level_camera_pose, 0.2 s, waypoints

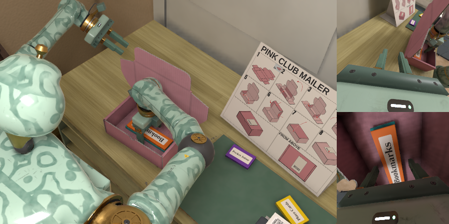R -62 1091 795, 0 100 0, 61 0 79, 82. L -159 937 1048, 80 51 -32, -37 0 -93, 30. Base. Camera 1118, 0 78 63, 100 0 0
R484773449500600500561500579082 L460734512580551468463500407030 B500500500

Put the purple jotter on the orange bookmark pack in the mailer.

R485773449500600501561499579082 L460734512580551469464500407030
